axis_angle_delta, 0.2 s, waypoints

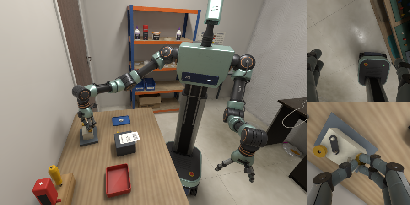R 515 -596 107, 0 0 -100, 20 98 0, 1, tips 0 -10 146, 12 9 145, -12 6 145. L 551 229 85, 0 0 -100, 0 -100 0, 126, tips 0 75 145, 12 -74 147, -12 -74 147. Base. Camera 1086 -51 724, -83 -21 -52, -28 96 5

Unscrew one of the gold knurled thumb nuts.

right position: -0.3 0.2 -0.1; rotation: 0.00 0.00 -1.00 54.3; gripper: 0.0; thumb: 0.0 0.4 -0.1; index: 0.0 0.0 0.1; middle: 0.0 0.0 0.0
left position: 0.0 0.1 0.0
base: 0.0 0.0 0.0
